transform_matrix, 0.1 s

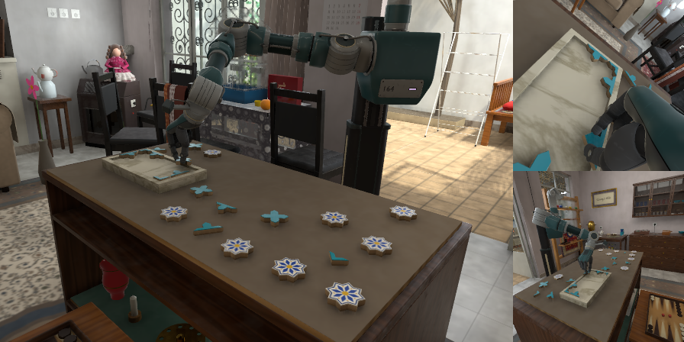R 231 -656 884, 0 0 -100, -73 -68 0, 7, tips 15 30 124, 16 58 126, 7 45 63, -10 42 56, -22 42 51. Base. Camera 1310 -495 1229, -94 5 -33, 5 100 3
matrix: 0.681 -0.732 -0.001 0.231 -0.732 -0.681 -0.003 -0.656 0.002 0.003 -1.000 0.884; gripper: 0.007; thumb: 0.015 0.030 0.124; index: 0.016 0.058 0.126; middle: 0.007 0.045 0.063; ring: -0.010 0.042 0.056; little: -0.022 0.042 0.051
base: 0.000 0.000 0.000

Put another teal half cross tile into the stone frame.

matrix: 0.684 -0.729 -0.001 0.232 -0.729 -0.684 -0.003 -0.656 0.001 0.003 -1.000 0.875; gripper: 0.000; thumb: 0.016 0.039 0.122; index: 0.018 0.049 0.123; middle: 0.007 0.045 0.064; ring: -0.011 0.042 0.057; little: -0.021 0.042 0.050
